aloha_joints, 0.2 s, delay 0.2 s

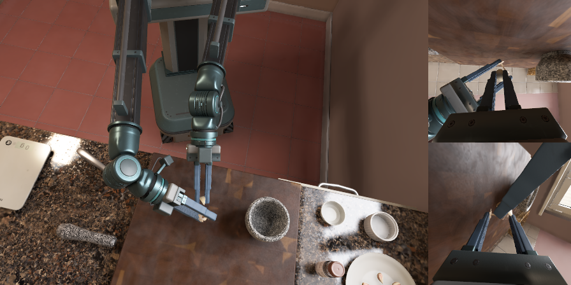R joints 8 180 171 53 -69 6, 903 -112 92, 45 69 -56, 18 55 82, 44. L joints -21 122 129 -16 -31 25, 860 -111 108, 85 -18 -50, 15 98 -10, 13. Torso joints 573. Camera 1011 -156 796, -39 14 -91, 21 98 6
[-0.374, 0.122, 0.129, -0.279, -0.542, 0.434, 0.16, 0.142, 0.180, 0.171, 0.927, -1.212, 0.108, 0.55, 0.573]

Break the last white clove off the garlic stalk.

[-0.378, 0.118, 0.124, -0.309, -0.542, 0.464, 0.00, 0.133, 0.175, 0.167, 0.902, -1.163, -0.167, 0.43, 0.573]
